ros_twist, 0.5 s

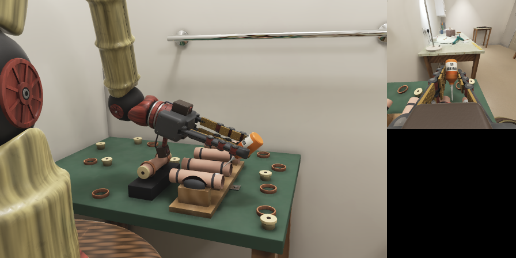R 412 -299 122, -37 -88 -29, -92 39 0, 30. Camera -233 -183 336, 97 -3 -26, -4 -100 -2

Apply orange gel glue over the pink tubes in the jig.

twist: {linear: {x: 0.041, y: -0.018, z: 0.006}, angular: {x: 0.00, y: 0.00, z: 0.00}}
gripper: {position: 0.027}
